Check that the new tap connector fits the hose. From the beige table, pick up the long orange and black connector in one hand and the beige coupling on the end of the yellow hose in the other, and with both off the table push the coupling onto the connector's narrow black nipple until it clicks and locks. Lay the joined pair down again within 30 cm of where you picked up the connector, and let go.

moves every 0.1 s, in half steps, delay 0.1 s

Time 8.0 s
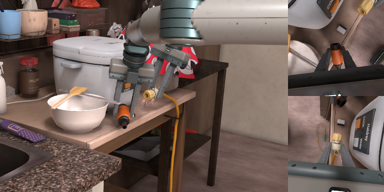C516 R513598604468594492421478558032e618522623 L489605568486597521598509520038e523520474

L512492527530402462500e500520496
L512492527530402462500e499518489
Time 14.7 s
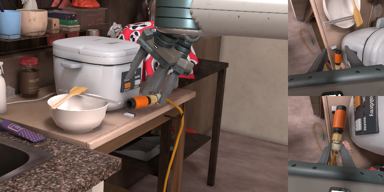C516 R516606613463593497435477572032e624526627 L498581570459585533431448550064e520513463

L496466466
hold
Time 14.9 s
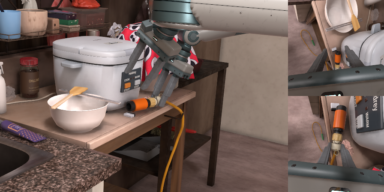C516 R516609614463593498435476573032e624528627 L497575564460585533431448550064e519510458

R502500499 L502494495498500501500
hold
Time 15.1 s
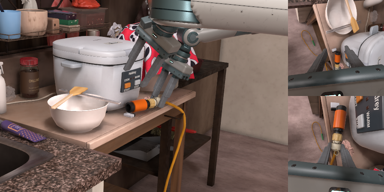C516 R516609614463593498436476573032e624528627 L497574563460586533431448550064e518509456

hold
hold
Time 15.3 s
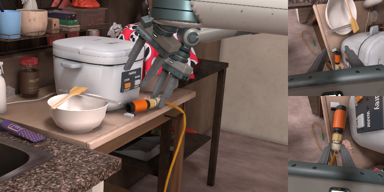C516 R516609614463593498436476573032e624528627 L497574563460586532431448551064e518509456

hold
R504498498500500500510
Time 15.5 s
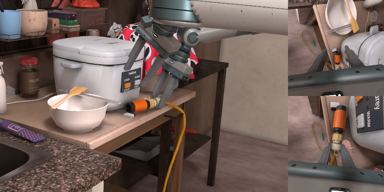C516 R516609614463593498435476573032e624528627 L497574563459586532431448551064e518509456

hold
hold
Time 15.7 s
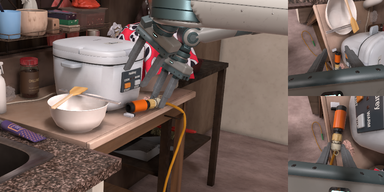C516 R516609614463593498435476573043e624528627 L497574563459586532431448551064e518509456

R502498499
R504488498e496492497
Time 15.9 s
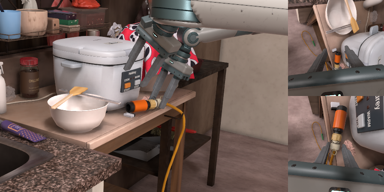C516 R516609614463593498435476573042e624528627 L497574563459586532431448551064e518509456

R511474499e505484504
R521452498e514472513
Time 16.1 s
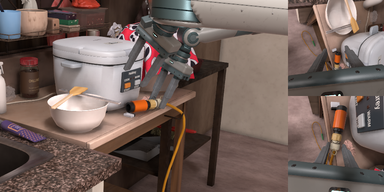C516 R516609614463593498435476573042e624528627 L497574563459586532431448551064e518509456

R532432497e527466522
R542416494e535454527
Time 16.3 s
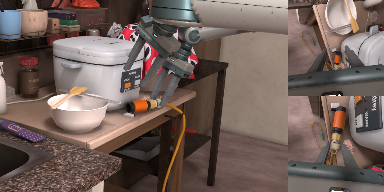C516 R517607614463593498436476573042e625526628 L497574563460586532431448551064e518508456

R552404491e541446530
R557400488500500500538
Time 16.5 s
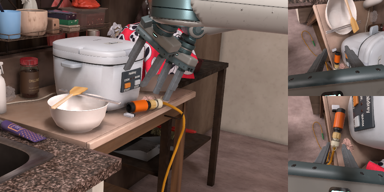C516 R520600613463593498436476573042e628522630 L497574563460586532431448551064e518508456

R556404486
R550418487
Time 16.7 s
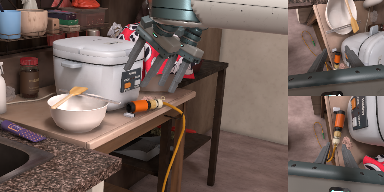C516 R525592613463593498436476573052e632517633 L497574563460586532431448551064e518509456

R537438489
R526460493
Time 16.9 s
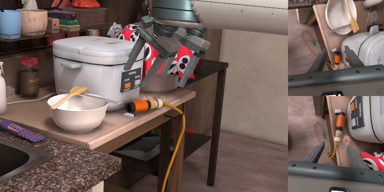C516 R529585612462593498436475573080e636513636 L497574563459586532431448551064e518509456

hold
hold
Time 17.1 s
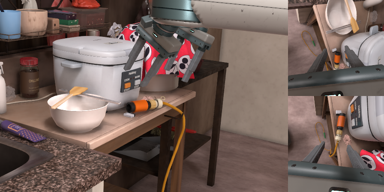C516 R532581611463593498436476573080e638511637 L497573563459586532431448551064e518509456

hold
hold
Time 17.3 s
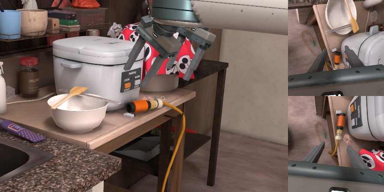C516 R532580611463593498436476573080e639511637 L497574563459586532431448551064e518509456

hold
hold
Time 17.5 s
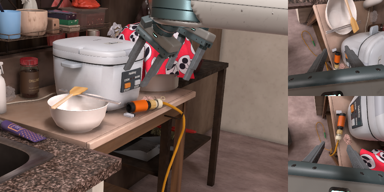C516 R532580611463593498436476573080e639511637 L497574563459586532431448551064e518509456

hold
hold
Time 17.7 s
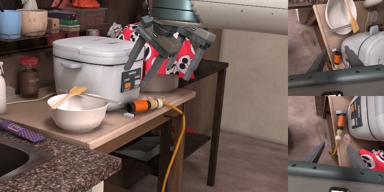C516 R532580611463593498436476573080e639511637 L497574563459586532431448551064e518509456

hold
hold
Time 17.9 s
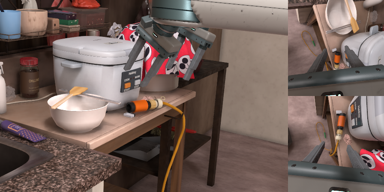C516 R532580611463593498436476573080e639511637 L497574563459586532431448551064e518509456

done
